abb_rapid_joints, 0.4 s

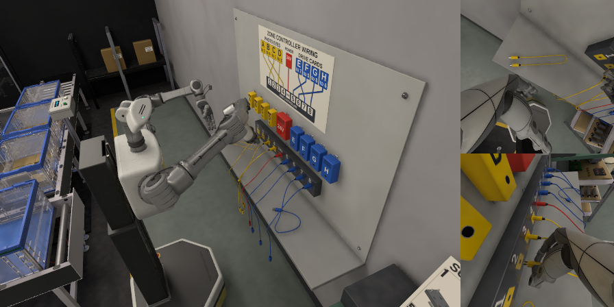R joints 109 2 -97 52 -92 83 2, 671 193 927, 58 32 -75, -4 -91 -42, 0, tips 18 38 122, 20 60 123, 7 48 68, -11 46 60. L joints 11 86 -5 92 -61 89 -108, 463 408 990, -24 -89 -38, -37 -28 89, 104, tips 9 10 133, 25 -112 135, 6 -113 135, -11 -113 131. Torso joints 630. Base. Camera 115 -1030 1856, 24 76 -60, 92 -37 -10
T_ROB_R: MoveAbsJ [109.1,2.1,-97.3,51.7,-92.2,82.6,1.8], vmax, fine, tool0;
T_ROB_R: g_MoveTo 0.1;
T_ROB_R: Set_thumb [17.6,37.9,121.8];
T_ROB_R: Set_index [19.9,60.2,123.4];
T_ROB_R: Set_middle [7.2,48.3,68.1];
T_ROB_R: Set_ring [-10.7,46.3,60.0];
T_ROB_L: MoveAbsJ [10.6,86.4,-5.0,92.3,-60.5,89.0,-108.5], vmax, fine, tool0;
T_ROB_L: g_MoveTo 103.7;
T_ROB_L: Set_thumb [8.8,10.0,133.1];
T_ROB_L: Set_index [24.9,-112.4,134.9];
T_ROB_L: Set_middle [6.5,-112.6,135.3];
T_ROB_L: Set_ring [-11.4,-113.2,131.3];
Set_torso [630.0];
Set_base [0.0,0.0,0.0];

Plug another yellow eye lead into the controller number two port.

T_ROB_R: MoveAbsJ [108.0,-0.2,-96.2,43.7,-89.1,86.2,-2.6], vmax, fine, tool0;
T_ROB_R: g_MoveTo 0.4;
T_ROB_R: Set_thumb [20.6,59.9,111.8];
T_ROB_R: Set_index [23.2,40.6,111.3];
T_ROB_R: Set_ring [-10.6,45.4,60.6];
T_ROB_L: MoveAbsJ [10.5,86.4,-5.0,92.4,-60.5,89.0,-108.4], vmax, fine, tool0;
T_ROB_L: Set_index [24.9,-112.5,134.8];
Set_base [0.1,0.0,0.0];
